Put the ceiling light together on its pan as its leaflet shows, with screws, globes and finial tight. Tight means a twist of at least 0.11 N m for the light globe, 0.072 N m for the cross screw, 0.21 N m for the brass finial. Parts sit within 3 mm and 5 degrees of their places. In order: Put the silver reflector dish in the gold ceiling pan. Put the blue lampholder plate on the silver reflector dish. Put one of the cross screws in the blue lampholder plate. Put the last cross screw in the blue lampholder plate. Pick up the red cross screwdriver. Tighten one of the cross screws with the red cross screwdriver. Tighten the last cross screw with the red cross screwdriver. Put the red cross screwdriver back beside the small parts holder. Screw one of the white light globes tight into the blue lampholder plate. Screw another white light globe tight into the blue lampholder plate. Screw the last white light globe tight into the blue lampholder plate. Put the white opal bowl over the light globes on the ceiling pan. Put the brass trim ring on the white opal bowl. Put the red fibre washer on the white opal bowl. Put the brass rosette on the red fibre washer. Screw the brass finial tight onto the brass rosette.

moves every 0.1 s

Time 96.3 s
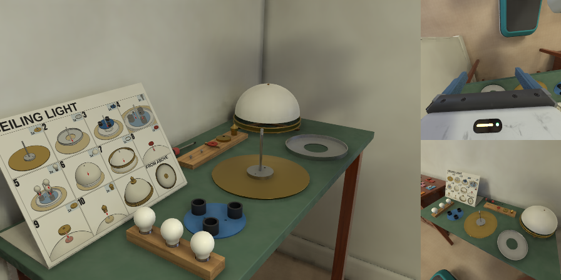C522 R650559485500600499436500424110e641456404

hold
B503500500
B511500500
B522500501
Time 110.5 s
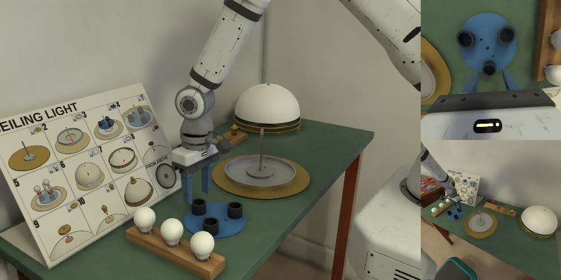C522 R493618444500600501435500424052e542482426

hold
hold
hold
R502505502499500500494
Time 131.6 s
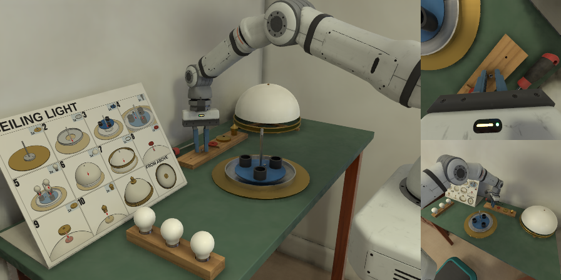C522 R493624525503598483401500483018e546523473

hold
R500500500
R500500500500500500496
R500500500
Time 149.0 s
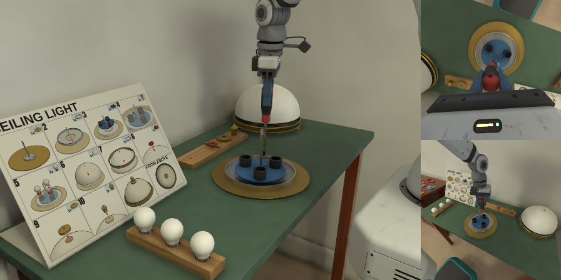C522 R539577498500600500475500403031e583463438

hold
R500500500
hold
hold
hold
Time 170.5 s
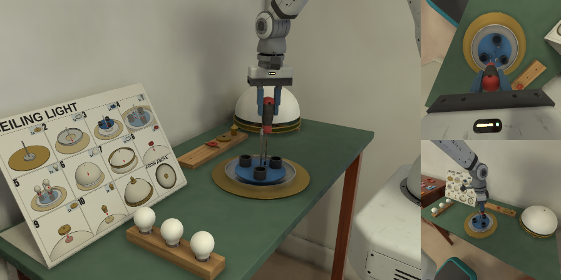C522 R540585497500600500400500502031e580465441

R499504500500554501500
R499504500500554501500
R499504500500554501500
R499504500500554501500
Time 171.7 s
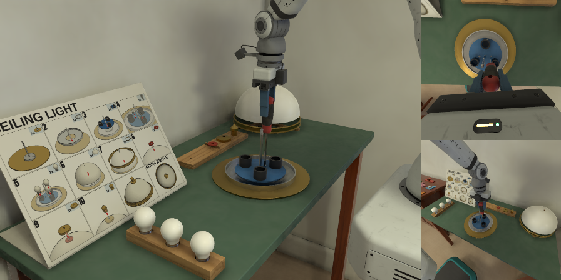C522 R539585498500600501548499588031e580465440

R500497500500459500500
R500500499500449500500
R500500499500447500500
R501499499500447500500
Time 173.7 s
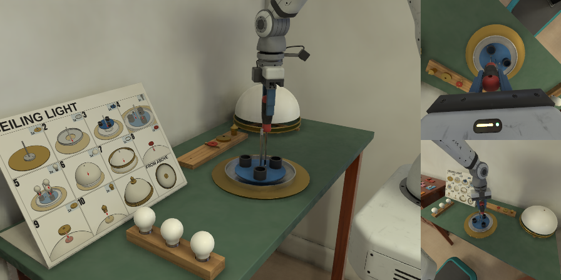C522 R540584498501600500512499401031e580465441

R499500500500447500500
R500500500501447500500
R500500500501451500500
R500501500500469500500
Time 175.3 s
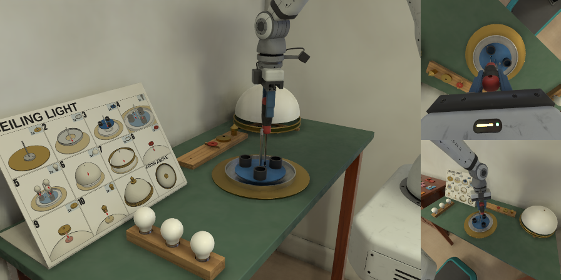C522 R540585498501600500500500400031e580465441

R500504500499554501500
R500504500499554501500
R500504499500555501500
R499504499500555500500
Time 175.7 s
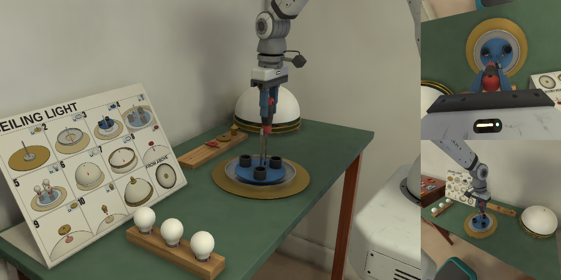C522 R540585497500600500428500430031e580465441

R499504500500554500500
R499504500500554501500
R500504500500554501500
R499504500500554501500
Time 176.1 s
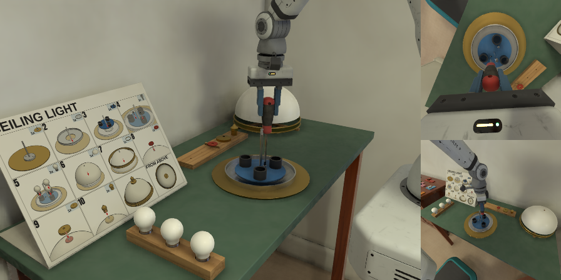C522 R540585497500600500400500492031e580465441

R499504500500554501500
R499504500500554501500
R499504500500554501500
R499504501500554501500
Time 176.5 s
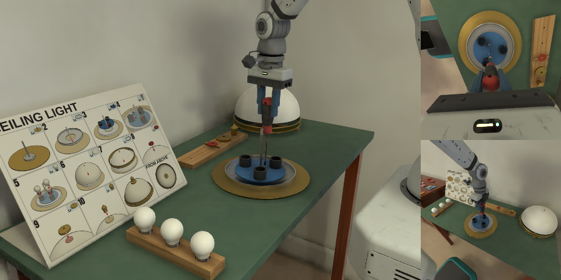C522 R539585497500600500424500565031e580465441

R499504501500554501500
R499504501500554501500
R499504501500554500500
R500504501500554500500
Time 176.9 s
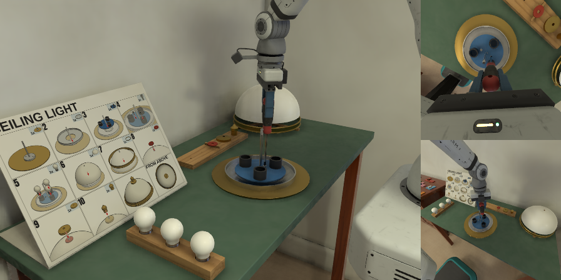C522 R539585498500600500503500600031e580465441

R500503501501550501500
R500498500501532501500
R500494500501509500500
R500493500500481500500
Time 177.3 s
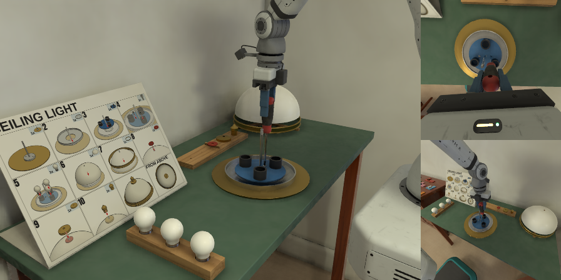C522 R539584498500600501547499588031e580465440

R500496499500459500500
R500499500500449500500
R500500500500447500500
R501500499500447500500
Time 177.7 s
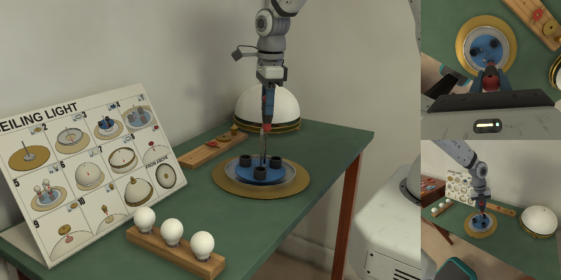C522 R539583498499600500480500598031e581464440

R501500499500448500500
R501500500501448500500
R501500500501447500500
R501500500500447499500
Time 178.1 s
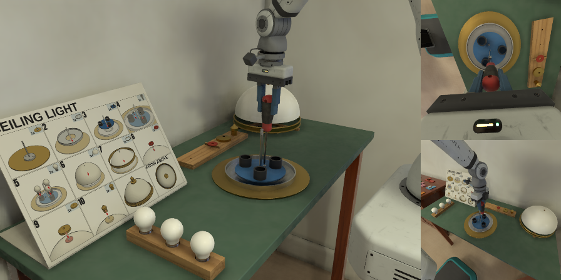C522 R539584497499600500417499555031e581464440

R501500500500447499500
R500500500500447500500
R501500500500447500500
R501500500501447500500
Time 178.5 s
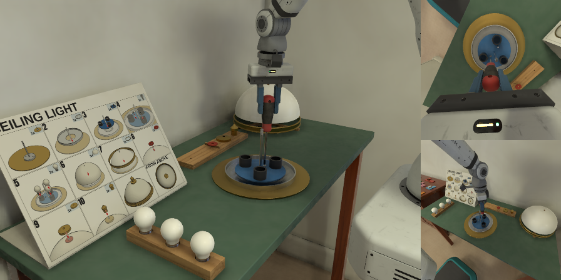C522 R540584497500600499402499480031e581464440

R500500501501447500500
R500500500500447499500
R500500500500447499500
R500500501500447500500
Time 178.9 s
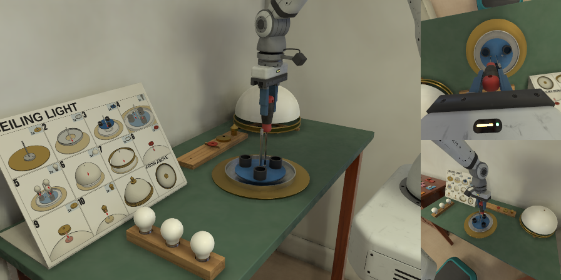C522 R540584498501600499446500416031e580465441

R500500501500447500500
R500500501501447500500
R500500500501447500500
R500500500500447500500
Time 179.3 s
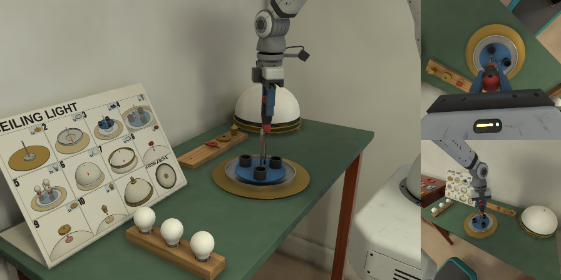C522 R540584498501600500522500402031e580465441

R500500500500447500500
R499500500500447500500
R499500500501451500500
R500502500501469500500
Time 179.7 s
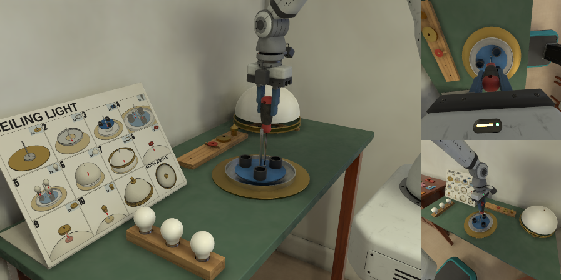C522 R539584498501600500584500445031e580465441

R501504500
R500504500
R500504500500500500500
hold
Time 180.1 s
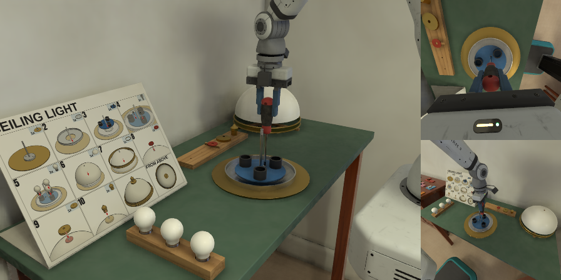C522 R539585498501600500589500454031e580465441

hold
R500504500500522500500
R500504500500544500500
R501504500500553500500
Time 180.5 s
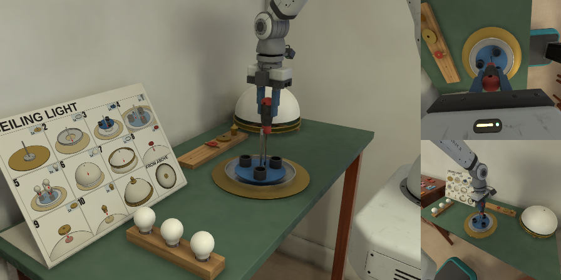C522 R539585498501600501577500436031e580465441

R501504500500554501500
R501504500500554501500
R500504500499554500500
R500504500499554500500
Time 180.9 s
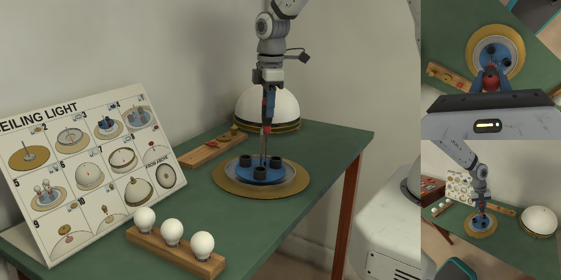C522 R540585498501600500499500400031e580465441

R500504499500554500500
R500504499500554501500
R500504499500554501500
R499504500500554501500
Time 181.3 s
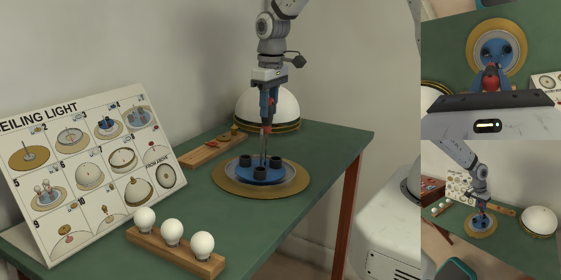C522 R540585497500600500429500430031e580465441

R499504500500554500500
R499504500500555500500
R500500501500500500500
hold
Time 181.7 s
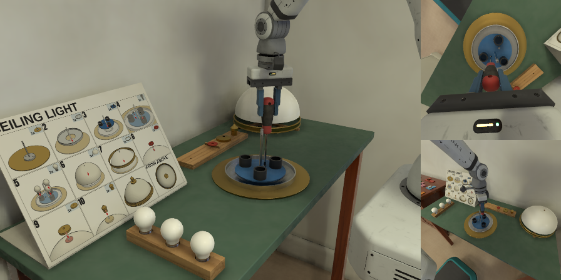C522 R540585497500600499404500471031e580465441

R500500500
hold
hold
R500499500
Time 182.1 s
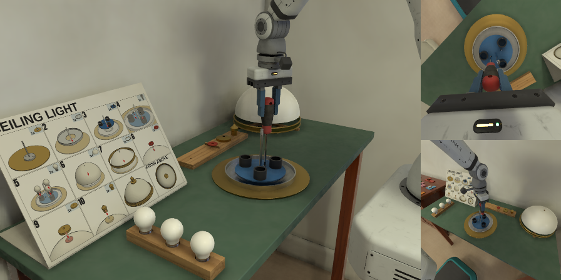C522 R540585497500600499407500462031e580465441

R500493500
R500484500
R500465500
R500451500500499500500
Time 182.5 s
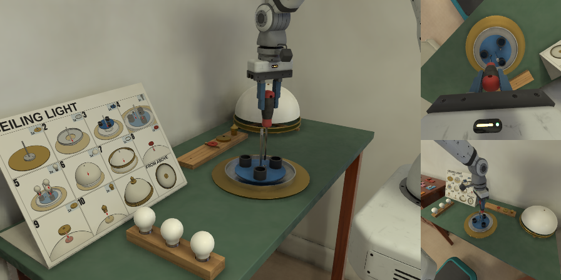C522 R539578498500600500407500462031e583463438

R500450499500495500500
R499456498500488500500
R498467498500479500500
R497477496500471500500
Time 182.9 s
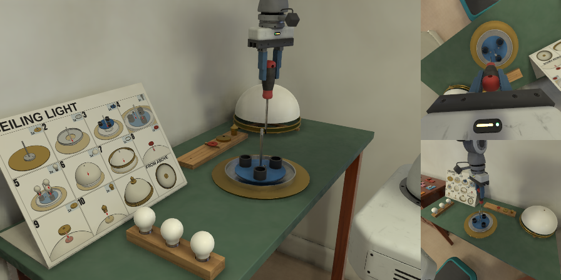C522 R539560497500600500413500451031e588459430

R496484496500465500500
R496488495500461499500
R496491495500457499500
R495493495500455500500
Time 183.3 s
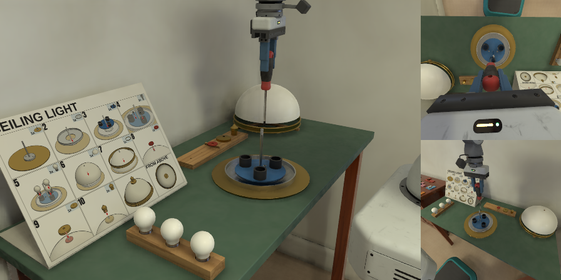C522 R538554495501600500451500413031e589458427

R496496495500454500500
R496498494500452500500
R495499494500451500500
R495500494500452500500
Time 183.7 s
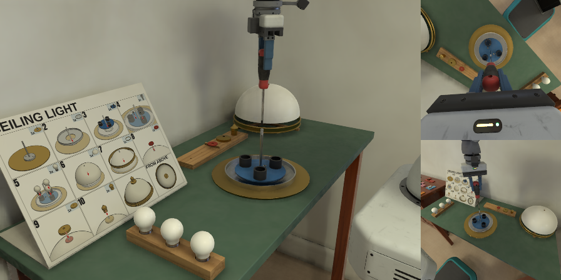C522 R536552493501600500519500402031e589457426

R495501495500453500500
R496502495500455500500
R496504495500457500500
R496506495501459500500
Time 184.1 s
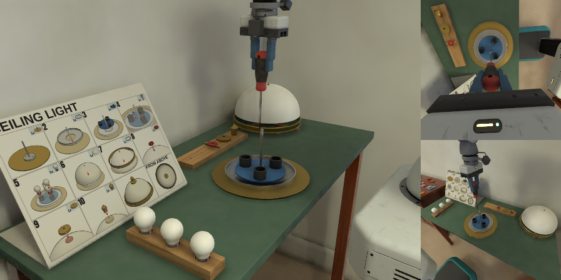C522 R533553490501600500582499442031e588457426

R496509495501462500500
R497511496500466500500
R498516497500472500500
R498520498500478500500
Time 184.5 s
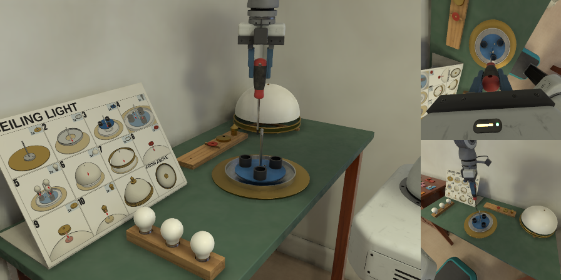C522 R532559489501600501599500490031e587458426

R499526498500486500500
R499532499500494500500
R500536500
R500533500
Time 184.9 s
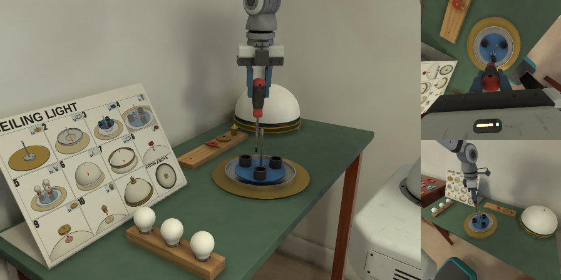C522 R531572488501600501600499503031e582460431

R500520500
R500506500
hold
R501499499
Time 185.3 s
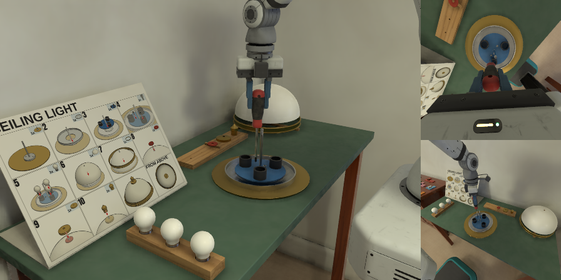C522 R531577488501600501600499503031e580462433

hold
hold
R500500500500499500500
hold
hold
